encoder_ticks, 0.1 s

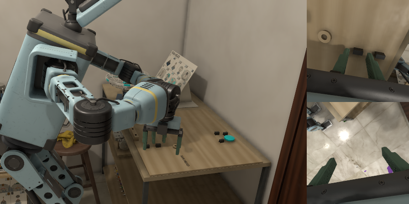R joints 103 76 -81 121 88 -90 -25, 401 -369 191, -1 1 -100, 94 -34 -1, 104. L joints 89 2 -86 77 66 -87 -11, 469 -52 44, 1 0 -100, -100 -8 -1, 38. Torso joints 438. Base. Camera 154 -1308 754, 20 91 -37, 98 -19 7
3215,2910,1131,3423,3050,1020,1761,104,3064,2074,1065,2924,2797,1055,1923,38,438,0,0,2048

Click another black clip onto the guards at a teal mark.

3215,2910,1131,3423,3050,1019,1762,104,3054,2072,1060,2914,2788,1065,1919,38,438,0,0,2048
